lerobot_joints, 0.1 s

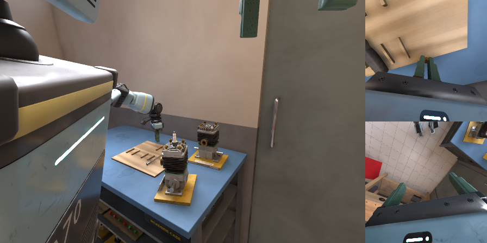R joints 143 19 -77 85 -53 115 -102, 358 -74 533, 0 0 -100, 0 100 0, 110. L joints 63 93 -85 51 117 -63 -33, 206 816 48, -1 1 -100, -26 96 1, 9. Torso joints 486. Base. Camera 236 -255 489, 12 95 -30, 99 -14 -4
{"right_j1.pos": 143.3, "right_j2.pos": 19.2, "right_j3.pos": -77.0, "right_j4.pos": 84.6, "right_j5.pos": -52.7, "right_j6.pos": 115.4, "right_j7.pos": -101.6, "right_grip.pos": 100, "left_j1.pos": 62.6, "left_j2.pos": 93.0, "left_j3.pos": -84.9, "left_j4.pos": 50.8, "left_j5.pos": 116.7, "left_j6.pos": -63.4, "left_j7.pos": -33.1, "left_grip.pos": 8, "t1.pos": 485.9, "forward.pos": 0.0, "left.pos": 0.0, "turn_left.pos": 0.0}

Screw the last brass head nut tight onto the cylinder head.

{"right_j1.pos": 143.6, "right_j2.pos": 19.2, "right_j3.pos": -76.8, "right_j4.pos": 84.5, "right_j5.pos": -52.6, "right_j6.pos": 115.6, "right_j7.pos": -101.5, "right_grip.pos": 100, "left_j1.pos": 70.7, "left_j2.pos": 97.8, "left_j3.pos": -82.3, "left_j4.pos": 56.7, "left_j5.pos": 108.7, "left_j6.pos": -70.7, "left_j7.pos": -26.6, "left_grip.pos": 0, "t1.pos": 484.8, "forward.pos": -0.1, "left.pos": 0.0, "turn_left.pos": 0.0}
